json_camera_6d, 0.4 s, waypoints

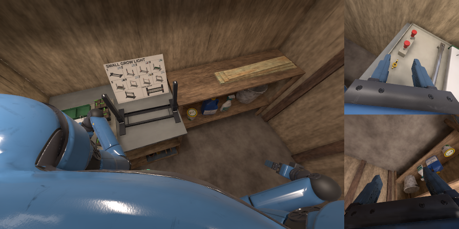R 517 260 628, 19 14 97, -90 -38 22, 94. L -558 163 755, -66 71 25, -63 -70 34, 50. Base. Camera 852, 0 -51 -86
{"right": {"position": [0.517, 0.260, 0.628], "rotation": [-0.396, 0.917, -0.053, -0.899, -0.375, 0.224], "gripper": 0.094}, "left": {"position": [-0.558, 0.163, 0.755], "rotation": [-0.415, -0.062, -0.907, -0.629, -0.702, 0.336], "gripper": 0.050}, "base": [0.000, 0.000, 0.000]}

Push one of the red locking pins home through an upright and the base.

{"right": {"position": [0.517, 0.260, 0.628], "rotation": [-0.396, 0.917, -0.054, -0.899, -0.375, 0.225], "gripper": 0.094}, "left": {"position": [-0.628, 0.191, 0.762], "rotation": [-0.404, 0.029, -0.914, -0.773, -0.545, 0.325], "gripper": 0.050}, "base": [0.000, 0.000, 0.000]}
